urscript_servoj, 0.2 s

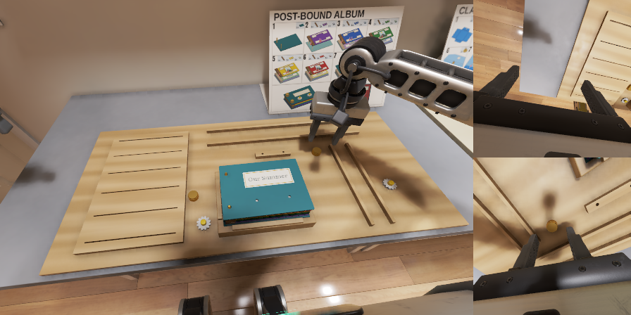R joints 66 55 -70 98 -103 92 -120, 454 -281 77, 0 0 -100, 32 95 0, 50. L joints 106 72 -97 89 -85 99 16, 434 435 215, 0 0 -100, -1 -100 0, 110. Torso joints 398. Base. Head -7 52. Camera 115 -9 465, 61 -8 -79, -12 -99 0
servoj([1.1534, 0.9571, -1.2287, 1.7147, -1.8062, 1.5995, -2.1015]) # right
rq_move(140) # right
servoj([1.8460, 1.2595, -1.6870, 1.5557, -1.4854, 1.7207, 0.2840]) # left
rq_move(0) # left
set_torso([0.398])
set_base([0.000, 0.000, 0.0000])
set_head([-0.1229, 0.9045])

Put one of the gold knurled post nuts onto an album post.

servoj([1.1262, 0.9482, -1.2414, 1.6915, -1.8276, 1.5639, -2.1112]) # right
servoj([1.8460, 1.2587, -1.6870, 1.5552, -1.4855, 1.7208, 0.2842]) # left
